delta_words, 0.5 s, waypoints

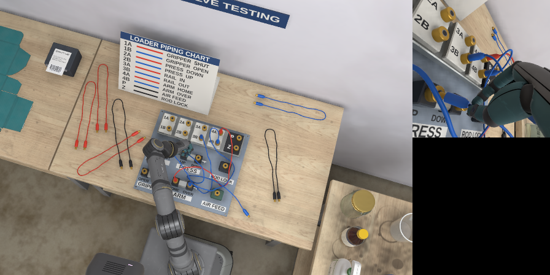R -47 1859 490, 29 91 -29, 73 -1 69, 0, tips 13 34 104, 13 48 105, 5 37 57. Base. Camera 1957, 2 96 29, 100 -2 0

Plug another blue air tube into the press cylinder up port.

R left 1 down 3 away 1 tipaway 0t501505498i501494498m500500500 B500500500
